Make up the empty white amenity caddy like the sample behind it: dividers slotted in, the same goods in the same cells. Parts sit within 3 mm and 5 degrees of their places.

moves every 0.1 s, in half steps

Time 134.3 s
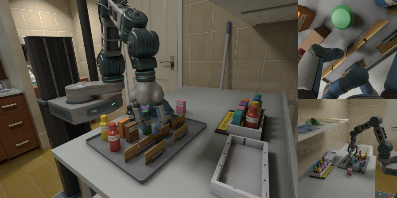C517 R497560366500600500573500432028t500477658i625500636m500524658r524500599e468455419

Rt500503500m500497500
Rm500496500
hold
hold
hold
hold
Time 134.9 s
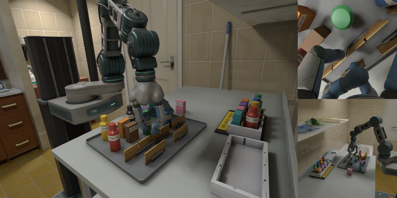C517 R497560366500600500573500432020t500480658i625500636m500520658r524500599e468455419

R500518500
R500534500
R500536500
R499524498
R500512500
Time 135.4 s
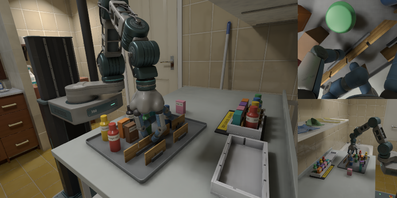C517 R497567366500600500573500432020t500480658i625500636m500520658r524500599e470457416

R500504500
hold
hold
Rt500510500m500493500
hold
Rm500493500
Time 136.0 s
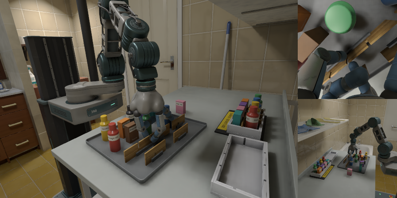C517 R497567366500600500573500432012t500485658i625500636m500517658r524500599e470458416

Rm500494499
hold
hold
Rt500501500m500497500
Rt500502499m500496500
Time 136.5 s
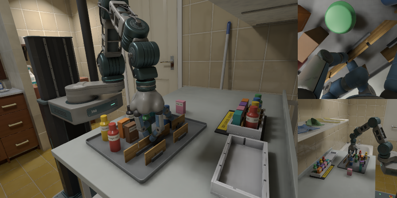C517 R497567366500600500573500432002t500490658i625500636m500511658r524500599e470458416

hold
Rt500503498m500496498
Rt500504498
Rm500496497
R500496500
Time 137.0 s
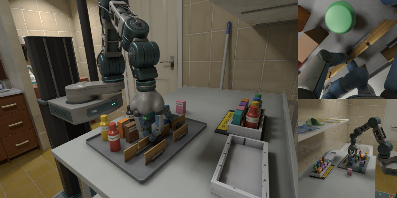C517 R497567366500600500573500432000t500491657i625500636m500510658r524500599e470458416

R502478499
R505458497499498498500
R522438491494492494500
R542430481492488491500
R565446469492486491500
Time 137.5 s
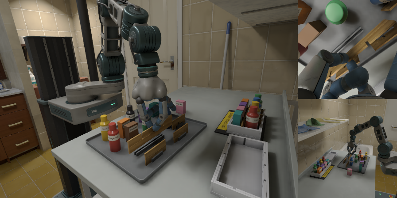C517 R501555364504600497577495436000t500491657i625500636m500510658r524500599e468454420

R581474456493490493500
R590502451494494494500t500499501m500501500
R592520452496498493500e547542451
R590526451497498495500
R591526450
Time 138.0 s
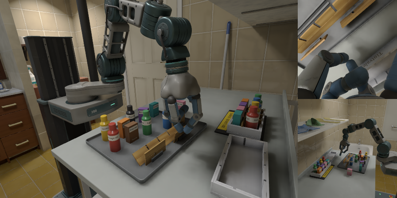C517 R524555351509599493580489441000t500491658i625500636m500510657r524500599e479463409

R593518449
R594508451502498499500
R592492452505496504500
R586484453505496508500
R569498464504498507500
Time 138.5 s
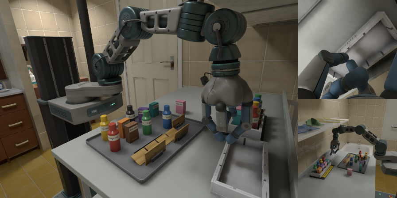C517 R548555338505600496581494442000t500491658i625500636m500510657r524500599e494481391

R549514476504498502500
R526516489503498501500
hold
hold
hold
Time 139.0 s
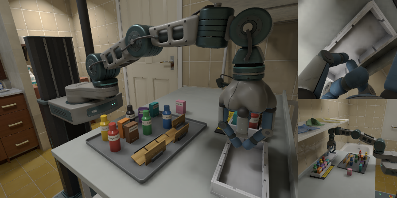C517 R555557335503600498582496443000t500491658i625500636m500510657r524500599e498493383

R484498501493504493500
R465494505487508482500
R450488515485510479500e452410577
R425494516489510483500
R401500515495508492500
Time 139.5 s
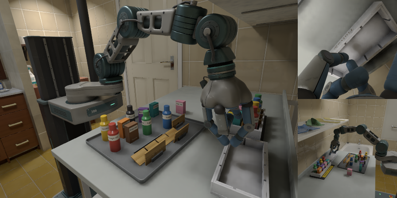C517 R547556337514598489578482439000t500491658i625500636m500510657r524500599e489475397

R389492515503504505500
R390486520511500517500
R400488532517500523500
R411492554517502520500
R438504579512506516500
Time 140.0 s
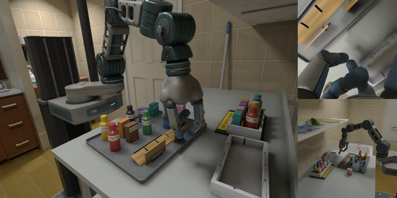C517 R520554343507600495577492437000t500491658i625500636m500510657r524500599e477464405

R467516594507508512500
R487530584504508507500
R494534558505506504500
R496524528
hold
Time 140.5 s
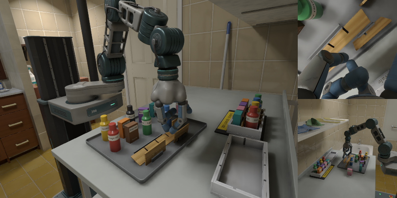C517 R513560363500600500573500432000t500491658i625500636m500510657r524500599e476460415

hold
R500500500500500500500
R499500498
R499494498498500501500
R495468492493498507500
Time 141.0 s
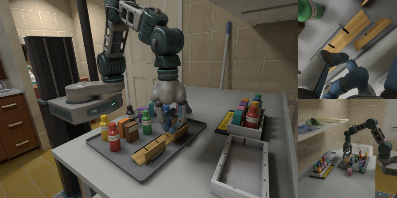C517 R513559363499600499573500432000t500491658i625500636m500510657r524500599e476460415

R491444482485496517500
R485438472473492529500
R478448462463488539500
R474460455459490544500
R471472454459492547500
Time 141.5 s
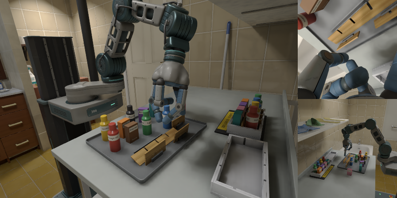C517 R507546353472592471578504438000t500491658i625500636m500510657r524500599e483460420

R470478453458494550500
R472482456458496550500
R476488461463500542500e565558490
R481494469471502532500
R488498484484502520500
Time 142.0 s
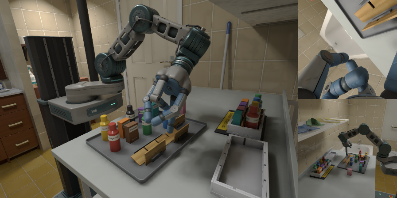C517 R500542343445565448576513436000t500491658i625500636m500510657r524500599e498472418

hold
hold
R499500498498500501500
hold
R500502500
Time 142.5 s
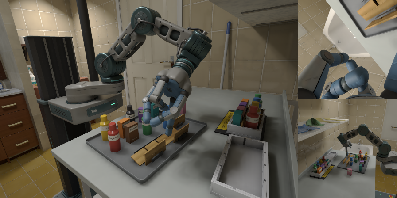C517 R499542342443563447575513436000t500491658i625500636m500510657r524500599e500473417

R500516500
R500532500
R502540499
R503538501
R501532502
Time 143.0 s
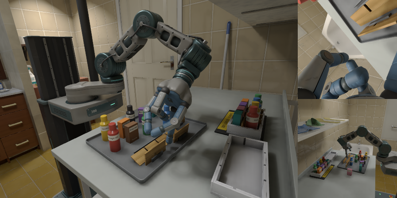C517 R500550342443563447575514436000t500491658i625500636m500510657r524500599e502477417

R500526500
R500514500
R500504500
R494500501
R488500503
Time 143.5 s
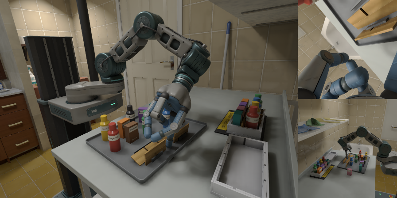C517 R499553342443563447575513436000t500491658i625500636m500510657r524500599e502478416

R486498504
R486498504
R487500506
R487500506
R486500504
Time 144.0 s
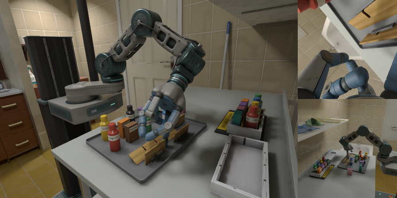C517 R495552344443563446575513436000t500491658i625500636m500510657r524500599e500475418

R486500504
R486500504
R487500506
R486500504
R486500504
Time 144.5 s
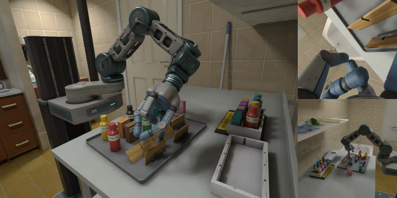C517 R492552345443563447575513436000t500491658i625500636m500510657r524500599e498473419

R489500502
R492500503
hold
hold
hold
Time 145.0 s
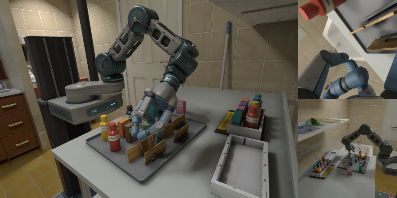C517 R490553345443563447575513436000t500491658i625500636m500510657r524500599e497472419

hold
R498498501
R497500502
R497500502
Ri502500498
R499500503i503500497
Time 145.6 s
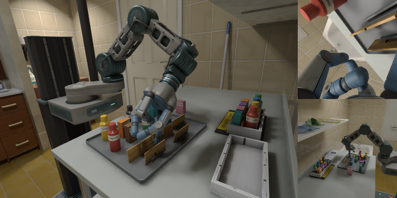C517 R490552345443563447575513435000t500491658i625500636m500510657r524500599e497472420

hold
Ri504500496
hold
Ri504500496
R500500500
R501500497
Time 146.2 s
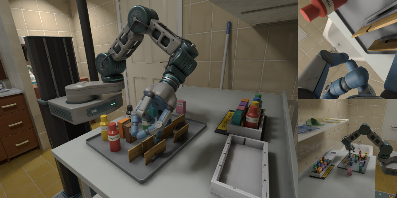C517 R490552346443563447575513435000t500491658i627500635m500510657r524500599e497472420

R504498495
R506494494i502500498
R506480494i501500500
R506464494i499500501
R504450495
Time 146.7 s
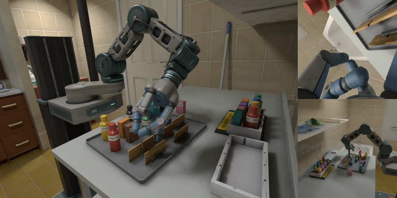C517 R491548344443563447575513436000t500491658i628500634m500510657r524500599e496471419

R505444497501500497500
R505460508508498490500
R507484522518498479500
R510512534529500468500e446462520
R512534542536502459500
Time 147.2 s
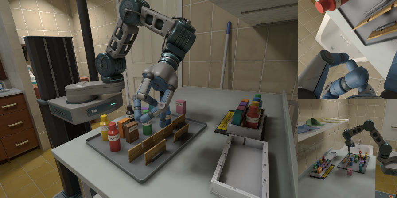C517 R494542348454576455578510438000t500491658i626500636m500510657r524500599e488462423

R514544545539504457500
R513548546541506456500
R511550545541508453500
R511548545541510456500
R509544537536510463500
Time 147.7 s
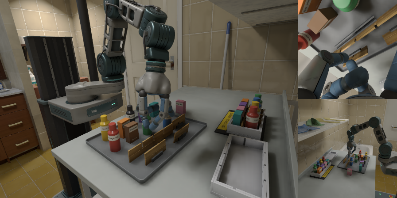C517 R498555361487598487576501435000t500491658i626500636m500510657r524500599e473456422

R508538528527508471500
R504524514515506483500
R501508506507502493500
hold
hold
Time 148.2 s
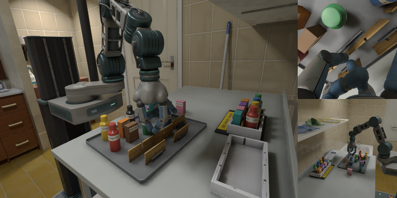C517 R500560365500600500573500432000t500491658i626500636m500510657r524500599e470456418

Rt500489500m500507500
hold
Rm500507500
Rm500506500
hold
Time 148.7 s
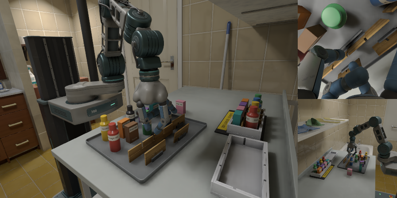C517 R500560365500600500573500432017t500480658i626500636m500517657r524500599e470456418

hold
hold
hold
hold
R500518500
R501536502
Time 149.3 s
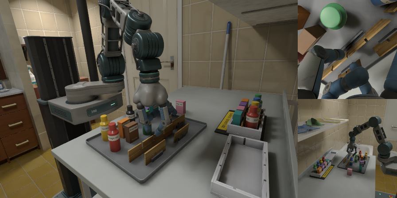C517 R500563365500600500573500432021t500480658i626500636m500520657r524500599e470456417

R503536501
R501526502
R500512500
hold
hold
hold
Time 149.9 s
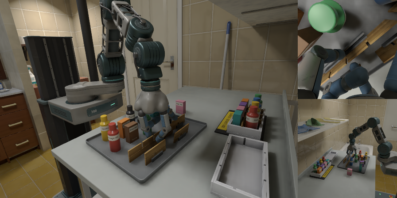C517 R500567365500600500573500432021t500480658i626500636m500520657r524500599e471458415

Rt500511500m500493500
hold
Rm500493500
Rm500494500
hold
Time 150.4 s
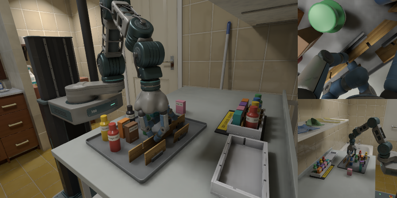C517 R500567365500600500573500432002t500490658i626500636m500512658r524500599e471458415

hold
Rt500500499m500496500
Rm500495499
Rt500501498m500494499
Rt500503498m500495498
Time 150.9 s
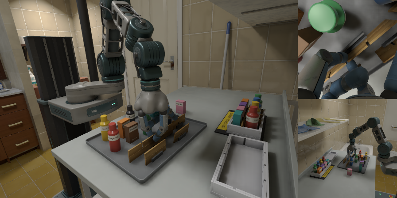C517 R500567365500600500573500432001t500489657i626500636m500509658r524500599e471458415

Rt500504498m500496497
Rt500506498m500499498
R498498501
R498480501
R502458499
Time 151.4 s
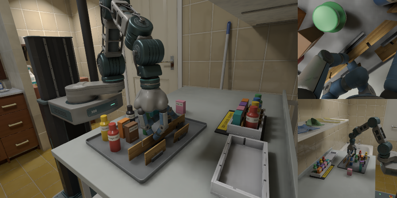C517 R500565366500600500573500432000t500492657i626500636m500511658r524500599e471457416

R512436493
R525426484500498500500
R550442471500496500500
R574468460499496498500
R586492453499494498500e547536454
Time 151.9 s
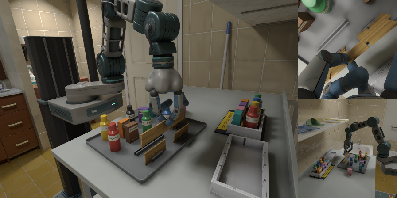C517 R510551360500600499575499434000t500492657i626500636m500511658r524500599e473457415

R590502451499494498500e551544449
R589508454499494498500e551548447
R590512451499494498500
R589514449498492497500
R588514452498494497500
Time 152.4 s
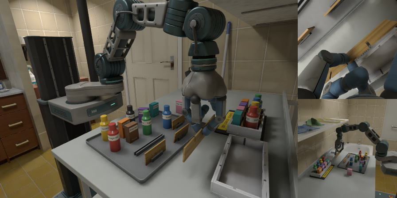C517 R533553347501600499579499438000t500492657i626500636m500511658r524500599e487470400

R588516452498494497500
R587518450498494497500
R574518456498494497500
R559514466
R533508482501496497500
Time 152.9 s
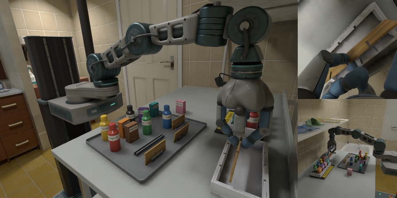C517 R554557335502600498581497442000t500492657i626500636m500511658r524500599e498491384

R512504493501498497500
hold
hold
hold
hold
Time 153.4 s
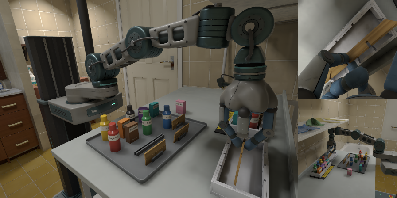C517 R555557335503600498582497442000t500492657i626500636m500511658r524500599e498494382

R500500500
hold
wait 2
R500502500498500497500
R498506501494500494500
R496508505494500494500
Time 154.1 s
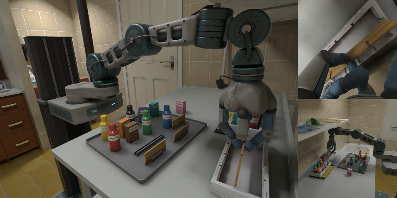C517 R555558335505600497582494443000t500492657i626500636m500511658r524500599e497491384

R498510504494500494500
R497508499
hold
hold
hold
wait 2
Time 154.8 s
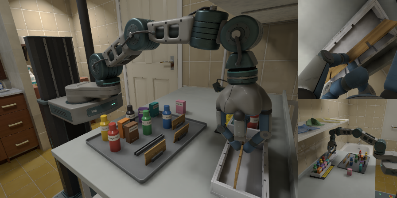C517 R555560335508600494581490443000t500492657i626500636m500511658r524500599e497488387

R501500502
hold
hold
hold
R498504501
R498510501
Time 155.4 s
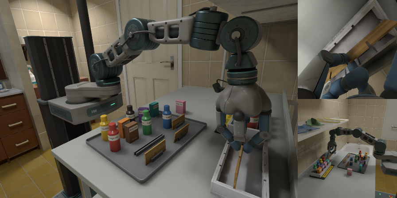C517 R555560336507600494581490443000t500492657i626500636m500511658r524500599e497488388

R500508500
hold
hold
hold
R500510500
R500522500
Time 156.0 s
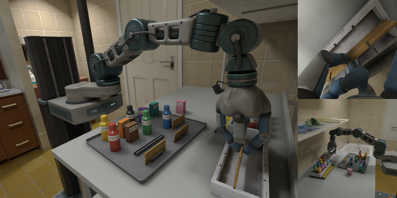C517 R555562336508600494581490443000t500492657i626500636m500511658r524500599e497488388

R498528501
R499524498
R500514500
hold
hold
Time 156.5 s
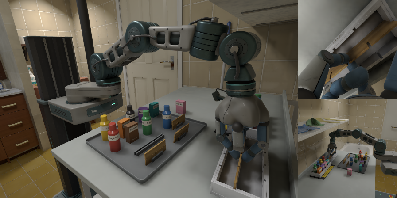C517 R555566336507600494581490443000t500492657i626500636m500511658r524500599e497489387

Rt500488501m500507500
Rt500490499
Rt500490498m500507500
Rt500493500m500506500
Rt500497502m500503500
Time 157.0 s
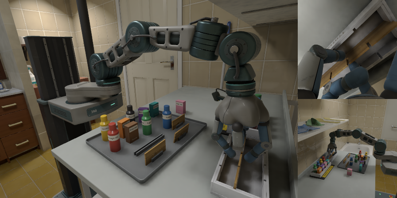C517 R555567336507600494581490443019t500480655i626500636m500519658r524500599e497489387

hold
Rt500501501
hold
hold
hold
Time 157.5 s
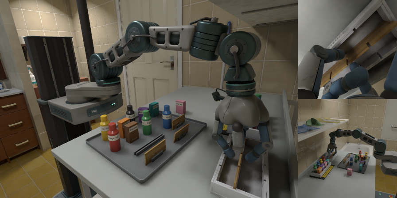C517 R555567336507600494581490443021t500480658i626500636m500520658r524500599e497489387

hold
hold
hold
hold
hold
